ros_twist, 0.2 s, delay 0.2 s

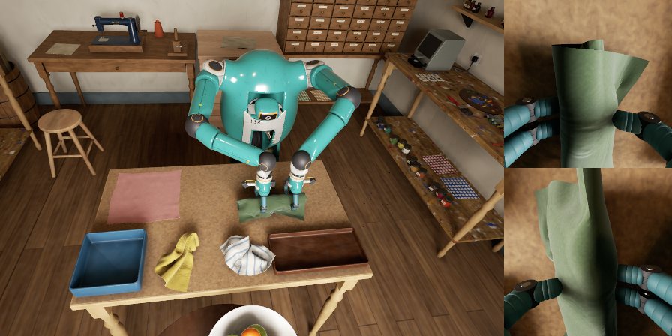R 507 -62 47, 0 0 -100, -100 0 0, 48, tips 0 -33 131, 12 32 132, -12 32 132. L 504 65 47, 0 -2 -100, 100 1 0, 45, tips 0 32 130, 12 -31 132, -12 -31 132. Base. Camera 1276 -267 1000, -71 14 -69, 13 99 7

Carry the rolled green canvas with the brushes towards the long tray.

right_twist: {linear: {x: 0.000, y: 0.000, z: 0.000}, angular: {x: 0.00, y: 0.00, z: 0.00}}
right_gripper: {position: 0.033}
right_thumb: {thumb_x: 0.000, thumb_y: 0.000, thumb_z: 0.000}
right_index: {index_x: 0.000, index_y: 0.000, index_z: 0.000}
right_middle: {middle_x: 0.000, middle_y: 0.000, middle_z: 0.000}
left_twist: {linear: {x: 0.000, y: 0.000, z: 0.000}, angular: {x: 0.00, y: 0.00, z: 0.00}}
left_gripper: {position: 0.031}
left_thumb: {thumb_x: 0.000, thumb_y: 0.000, thumb_z: 0.000}
left_index: {index_x: 0.000, index_y: 0.000, index_z: 0.000}
left_middle: {middle_x: 0.000, middle_y: 0.000, middle_z: 0.000}
cmd_vel: {linear: {x: 0.003, y: 0.008}, angular: {z: 0.00}}
